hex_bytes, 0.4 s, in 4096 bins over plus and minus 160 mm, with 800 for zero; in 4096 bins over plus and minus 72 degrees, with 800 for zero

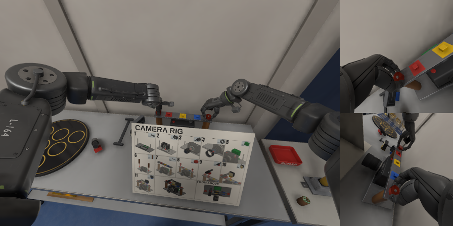R 190 480 469, 0 100 0, -92 0 39, 19, tips 10 24 104, 20 55 104, 5 57 105, -8 34 53, -18 33 48. L -56 479 500, -1 100 0, -4 0 -100, 21, tips 15 -25 104, 19 -58 105, 4 -58 105, -8 -34 53, -18 -33 48. Base. Camera 1429, 0 70 72, 100 0 0

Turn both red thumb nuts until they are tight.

80480D7FA804802A60F488218117F680380880C8077EC7FA7FE7FF7E37F98007E97EE80180580A803A76F2D7F57D17E77FE8277EA8088187F28018017E37F88007E9800800800
